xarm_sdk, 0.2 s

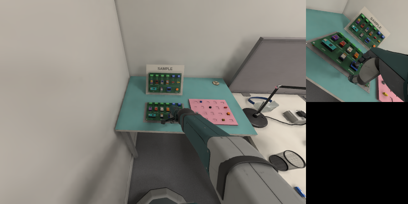R 102 587 44, -4 5 -100, 15 99 5, 22, tips 15 21 124, 15 73 124, 6 44 74. Base. Head 83 49. Camera -52 247 606, 7 65 -76, 99 -11 0
arm.set_servo_cartesian([101.5, 587.3, 43.6, 177.3, -2.5, 171.2])
arm.set_gripper_position(199)
arm.move_thumb(15.3, 20.7, 124.1)
arm.move_index(15.2, 72.8, 124.2)
arm.move_middle(5.8, 43.7, 73.7)
base.move(0.0, 0.0, 0.0)
head.move(83.4, 49.3)

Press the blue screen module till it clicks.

arm.set_servo_cartesian([102.3, 585.5, 41.4, 180.0, -2.2, 171.2])
arm.set_gripper_position(200)
arm.move_thumb(15.2, 21.0, 124.0)
arm.move_index(15.2, 73.5, 125.4)
arm.move_middle(5.7, 43.7, 73.3)
base.move(-0.3, 0.0, 0.0)
head.move(83.5, 49.4)
